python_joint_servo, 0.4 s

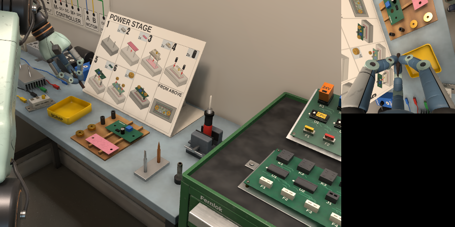R joints -67 37 70 -39 82 -62, 325 471 140, 38 -32 -87, -66 56 -50, 3, tips 0 -9 147, 8 5 147, -10 5 147. Torso joints 152. Base. Camera -31 -481 641, 51 67 -54, 81 -59 3
arm.servo_j([-1.176, 0.651, 1.219, -0.686, 1.428, -1.075])
arm.gripper.move(0.003)
arm.move_thumb(0.000, -0.009, 0.147)
arm.move_index(0.008, 0.005, 0.147)
arm.move_middle(-0.010, 0.005, 0.147)
torso.move(0.152)
base.move(0.000, 0.000, 0.000)

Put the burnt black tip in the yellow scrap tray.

arm.servo_j([-1.217, 0.765, 1.169, -0.716, 1.416, -0.994])
arm.gripper.move(0.000)
arm.move_thumb(0.000, 0.000, 0.142)
arm.move_index(-0.004, 0.000, 0.140)
arm.move_middle(0.004, -0.003, 0.138)
